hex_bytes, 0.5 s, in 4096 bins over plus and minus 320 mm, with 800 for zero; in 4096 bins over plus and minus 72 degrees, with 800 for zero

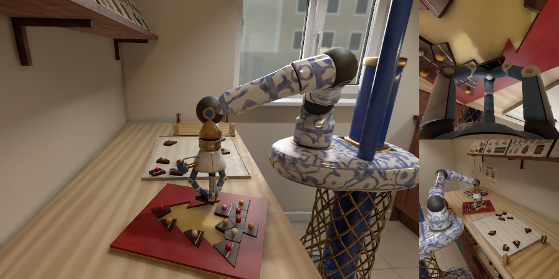R 6 385 629, 1 100 0, -18 1 98, 10, tips 0 -13 132, 12 7 132, -11 6 132. Base. Camera 435, 1 32 95, 100 -2 0

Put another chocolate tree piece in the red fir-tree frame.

7FA7FD83B817820800FFF800800800800800800800800800800800800
